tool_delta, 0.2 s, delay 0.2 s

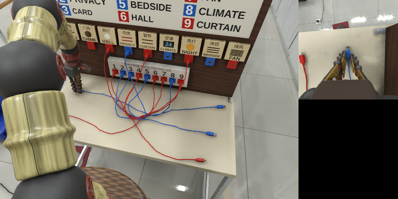R -390 797 801, -12 99 3, 27 0 96, 15. Camera 820, -1 74 67, 100 1 0

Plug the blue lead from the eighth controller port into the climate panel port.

R500500496500500500485
